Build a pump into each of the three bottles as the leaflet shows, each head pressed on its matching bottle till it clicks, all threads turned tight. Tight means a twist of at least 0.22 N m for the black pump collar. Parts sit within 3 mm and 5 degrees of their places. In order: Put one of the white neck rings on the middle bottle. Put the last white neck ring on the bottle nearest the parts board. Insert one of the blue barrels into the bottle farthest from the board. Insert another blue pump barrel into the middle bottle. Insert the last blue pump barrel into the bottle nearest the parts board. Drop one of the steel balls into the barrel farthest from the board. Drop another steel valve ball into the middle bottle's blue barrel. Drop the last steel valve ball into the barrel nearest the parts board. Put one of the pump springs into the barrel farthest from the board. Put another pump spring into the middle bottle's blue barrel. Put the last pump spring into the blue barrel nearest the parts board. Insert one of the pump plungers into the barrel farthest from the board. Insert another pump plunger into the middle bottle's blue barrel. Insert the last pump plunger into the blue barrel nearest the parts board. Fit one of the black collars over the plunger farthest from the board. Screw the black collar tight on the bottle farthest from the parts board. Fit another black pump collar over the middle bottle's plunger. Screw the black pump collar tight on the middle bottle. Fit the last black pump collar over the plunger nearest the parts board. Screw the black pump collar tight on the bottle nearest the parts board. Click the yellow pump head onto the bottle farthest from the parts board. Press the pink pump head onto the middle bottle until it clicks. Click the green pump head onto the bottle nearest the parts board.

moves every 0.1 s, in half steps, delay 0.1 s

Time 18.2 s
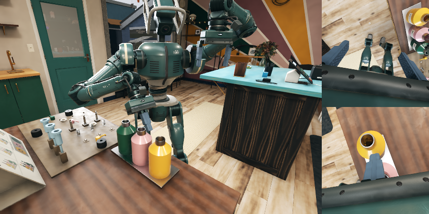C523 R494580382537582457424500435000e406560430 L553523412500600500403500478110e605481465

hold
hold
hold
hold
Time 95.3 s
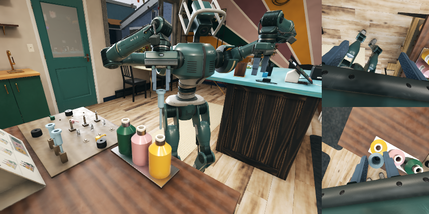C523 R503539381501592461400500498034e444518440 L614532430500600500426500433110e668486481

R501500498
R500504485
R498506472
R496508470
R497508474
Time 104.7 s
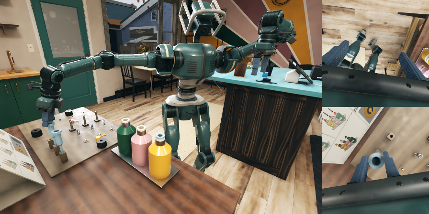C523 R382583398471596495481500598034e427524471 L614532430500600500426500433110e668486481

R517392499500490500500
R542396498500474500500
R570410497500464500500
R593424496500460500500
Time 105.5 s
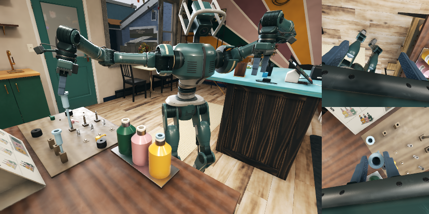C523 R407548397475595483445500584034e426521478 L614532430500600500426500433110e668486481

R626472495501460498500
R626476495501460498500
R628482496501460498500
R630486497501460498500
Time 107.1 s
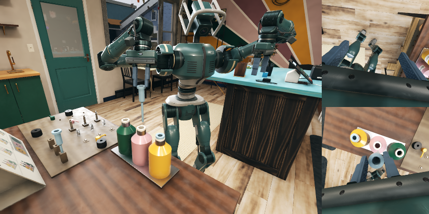C523 R484540396496596471401500516034e434523454 L614532430500600500426500433110e668486481

R494510469
R494510477
R496512491
R499516498
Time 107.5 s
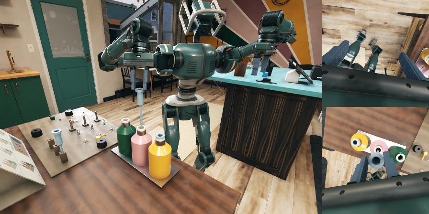C523 R483542390496596471401500516034e435523452 L614532430500600500426500433110e668486481

R500530500
R500546500
R500562500
R500572500
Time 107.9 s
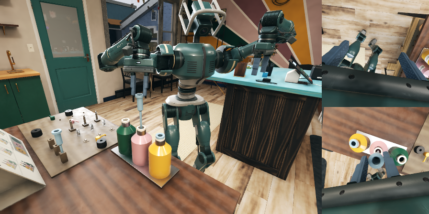C523 R483549390496596471401500516034e434524454 L614532430500600500426500433110e668486481

R500576500498500501500
R498576499
R498572501500500500500
R499570502
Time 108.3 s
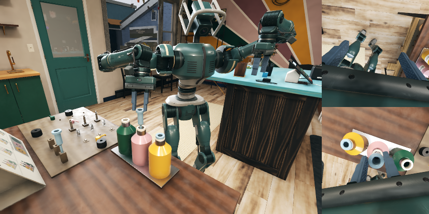C523 R483565390495595470401500516034e432526458 L614532430500600500426500433110e668486481

R498562499
R498550499
R498536499
R498524501
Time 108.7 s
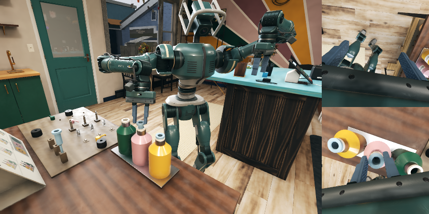C523 R483578390496596471401501515034e431528460 L614532430500600500426500433110e668486481

R498512501
hold
R498502499
hold
R500500500500500500500
hold
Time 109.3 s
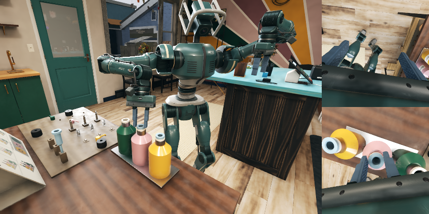C523 R483581390496595470401501515034e431528460 L614532430500600500426500433110e668486481

hold
hold
R500500500500500500513
hold
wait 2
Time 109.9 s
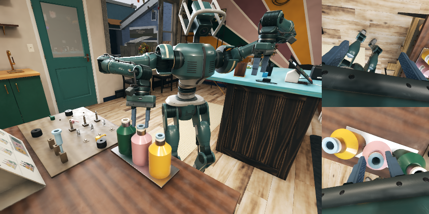C523 R483581390496595470401501515047e431528460 L614532430500600500426500433110e668486481

R498498499
R494482498502504501500
R487460494502510501500
R456452481502520501500
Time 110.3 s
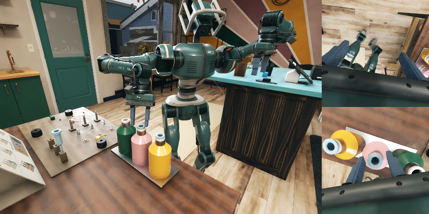C523 R482579390495596471402500518047e431528460 L614532430500600500426500433110e668486481

R416460467502532501500
R388476463504540499500
R376488468505542497500
R369498476502542499500
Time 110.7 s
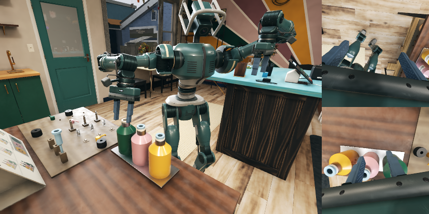C523 R463571383489596476409500541047e431526461 L614532430500600500426500433110e668486481

R370504483502542499500
R367508490502544499500
R367512498502544499500
R369514507502542499500
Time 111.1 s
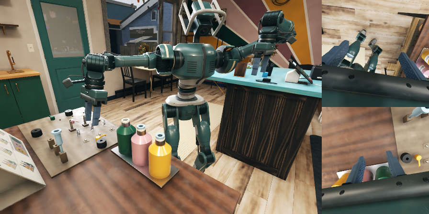C523 R435572380485597483427501568047e430526464 L614532430500600500426500433110e668486481

R371516514502542499500
R375520520501542498500
R385522522500540500500
R406520522502532501500
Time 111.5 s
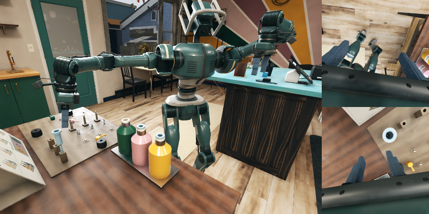C523 R408577383483598490451501587047e430526464 L614532430500600500426500433110e668486481

R434516518500522500500
R464510510500512500500
hold
R500500500
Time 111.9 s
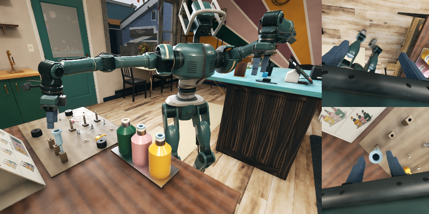C523 R396579386482598493464500593047e430527462 L614532430500600500426500433110e668486481

hold
hold
R501514498
R502532499
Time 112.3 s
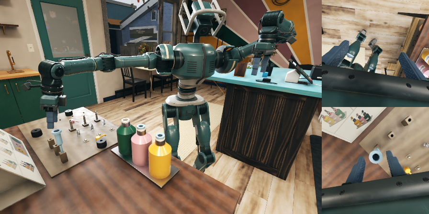C523 R396580386482598493464500593047e430527462 L614532430500600500426500433110e668486481

R502538499
R501530498
R500518500
hold
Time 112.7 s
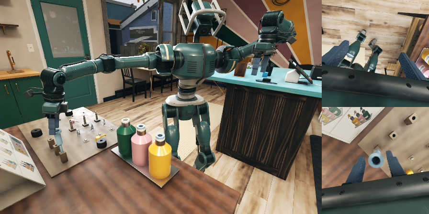C523 R396587386482598493464500593047e431528462 L614532430500600500426500433110e668486481

hold
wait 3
R501498498
hold
hold
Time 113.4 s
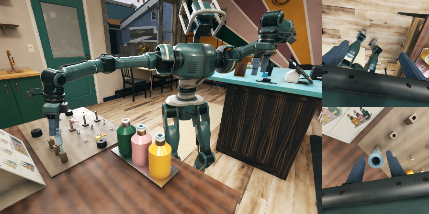C523 R396587386482598493464500593047e431528462 L614532430500600500426500433110e668486481

hold
R500500500499500502460
R500500500499500502460
R500500500500500500460
R500500500500500500465
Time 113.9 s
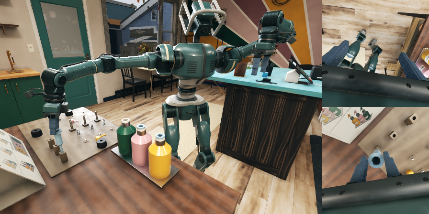C523 R396587386481598493464500593034e430528462 L614532430500600500426500433110e668486481

hold
hold
R500492500
R500468500
R500440500
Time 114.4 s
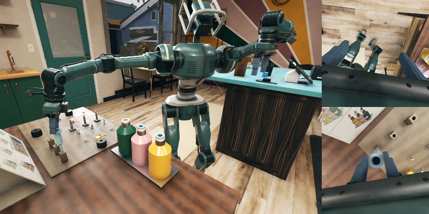C523 R396585386481598493464500593034e430528462 L614532430500600500426500433110e668486481

R502418501501500498500
R513408506501496498500
R540416514500484500500
R566426524500472500500
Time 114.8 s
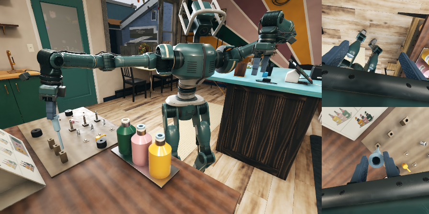C523 R398567387482598492462500592034e430526462 L614532430500600500426500433110e668486481

R588432534501464498500
R599438538502462499500e484486547
R605442539502462499500e489494538
R607444540501462498500e493498525
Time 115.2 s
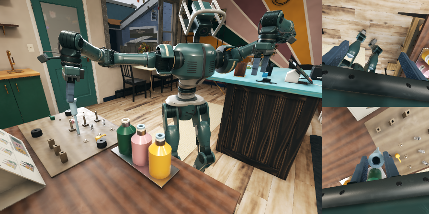C523 R417553394484598487439500579034e427522472 L614532430500600500426500433110e668486481

R609448540501462498500
R610454543502462499500
R614458544502460499500
R613464541501462496500
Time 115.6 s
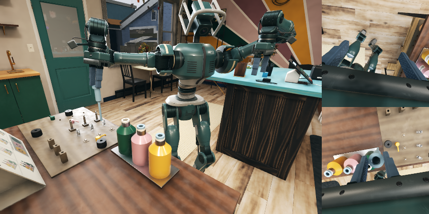C523 R440541403487598483419499559034e426521477 L614532430500600500426500433110e668486481

R609478540501464496500
R594494534502468499500
R568514524502476499500
R542522514501484498500
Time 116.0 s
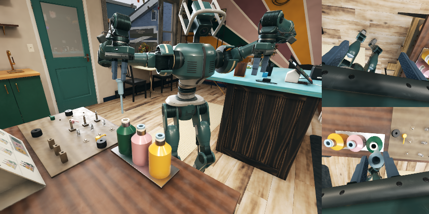C523 R461538411492598481407499537034e426521475 L614532430500600500426500433110e668486481

R519516508501492498500
hold
hold
hold
hold
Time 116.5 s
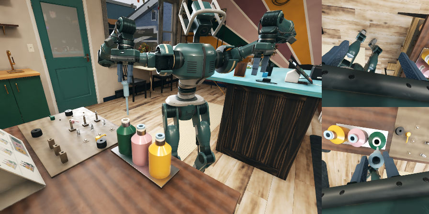C523 R465540412493598481405500533034e426521476 L614532430500600500426500433110e668486481

R494504486
R489506474
R489508474
R493510481
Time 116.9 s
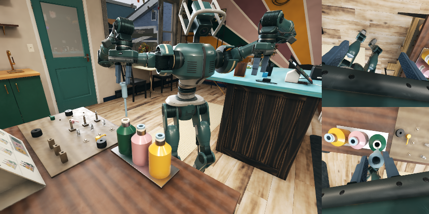C523 R463541409494598481405500533034e427521474 L614532430500600500426500433110e668486481

R495510490
R499514498
R500530500
R500546500
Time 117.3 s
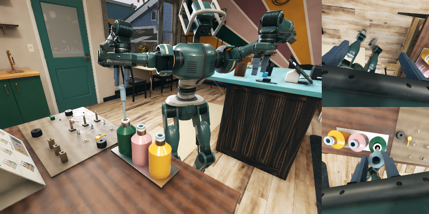C523 R462544407494598481405500533034e427521474 L614532430500600500426500433110e668486481

R500562500
R500572500
R498576499
R498574499
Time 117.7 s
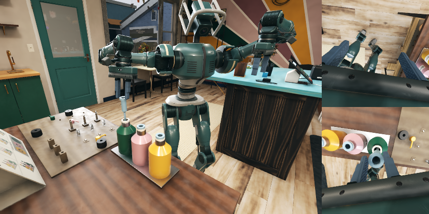C523 R462559407494598481405500532034e426520479 L614532430500600500426500433110e668486481

R500574500e500500508
R500570500e498504506
R498562501499500502500
R498548501
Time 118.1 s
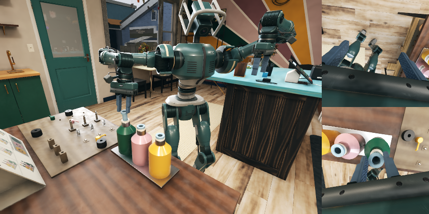C523 R463574407494598481405501532034e425520482 L614532430500600500426500433110e668486481

R498536501
R498524501
R498512499
hold
